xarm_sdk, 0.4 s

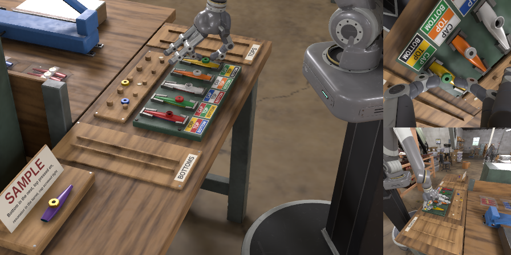R 363 -354 27, 16 1 -99, 98 10 16, 27, tips 0 -27 158, 30 125 157, 0 24 160, -30 122 159. Base. Camera 790 1213 976, -19 -78 -60, -97 23 1
arm.set_servo_cartesian([362.5, -354.2, 27.4, 170.6, 0.1, 95.6])
arm.set_gripper_position(152)
arm.move_thumb(0.0, -26.6, 157.9)
arm.move_index(30.3, 124.7, 157.0)
arm.move_middle(0.0, 23.9, 159.8)
arm.move_ring(-30.3, 122.5, 159.0)
base.move(0.0, 0.0, 0.0)

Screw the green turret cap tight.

arm.set_servo_cartesian([362.8, -353.8, 26.8, 170.3, -0.1, 148.6])
arm.set_gripper_position(149)
arm.move_thumb(0.0, -27.0, 157.9)
arm.move_index(30.3, 124.4, 157.3)
arm.move_middle(0.0, 23.8, 159.7)
arm.move_ring(-30.3, 125.6, 156.1)
